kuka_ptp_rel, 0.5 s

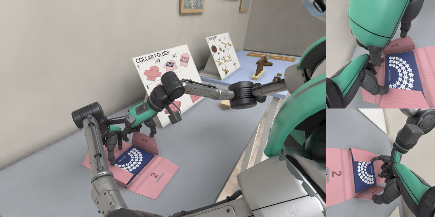R joints 61 16 -61 101 31 -81 12, 516 54 900, 21 -22 -95, 65 76 -3, 47, tips 14 4 123, 15 89 124, 6 44 74, -10 40 66, -21 39 60. L joints 55 30 -42 81 68 -74 -27, 570 114 843, -9 3 -100, -53 85 7, 47, tips 14 -5 124, 15 -89 124, 7 -43 74, -10 -40 66, -21 -39 60. Torso joints 236. Base. Camera 134 457 1289, 51 -73 -46, -81 -58 1

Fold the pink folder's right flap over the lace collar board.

R: PTP_REL {A1 -1.34, A2 1.20, A3 -0.32, A4 -0.14, A5 -0.55, A6 1.83, A7 -0.43}
R: GRIP(47.4)
R: SET_thumb({thumb_x -1.3, thumb_y 0.4, thumb_z 0.0})
L: PTP_REL {A1 0.12, A2 -0.17, A3 -0.03, A4 -0.38, A5 0.02, A6 0.00, A7 -0.17}
L: GRIP(31.0)
